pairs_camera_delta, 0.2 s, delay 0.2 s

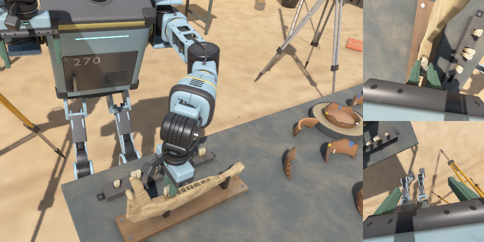R -383 -157 783, -11 77 62, -92 16 -36, 110. L -29 179 812, -11 77 63, -51 -59 63, 16. Camera 1571, 11 -77 -62

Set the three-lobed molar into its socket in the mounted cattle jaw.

L: position x=-1 y=+9 z=+7 grip=-16
